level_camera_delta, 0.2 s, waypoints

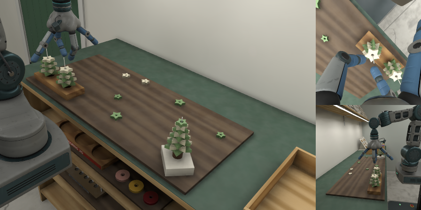R -298 468 1027, 0 100 0, -72 0 69, 21, tips 0 -20 158, 124 0 138, 0 20 157, -123 0 138. Base. Camera 639, 3 54 84, 100 -6 0

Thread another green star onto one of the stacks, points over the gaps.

R531482476500508500501t500500500i501500500m500500500r500500500 B500500500
